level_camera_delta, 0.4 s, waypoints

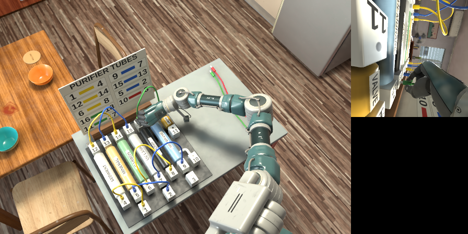R -166 1212 697, -79 53 31, -45 -15 -88, 0, tips 13 38 124, 16 59 126, 7 45 63, -10 43 56, -22 42 50. Base. Camera 2092, 0 87 50, 100 1 0

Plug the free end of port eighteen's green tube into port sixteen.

R503517506496500501500t508540477i509459474m500500501r500500500l500500501 B500500500
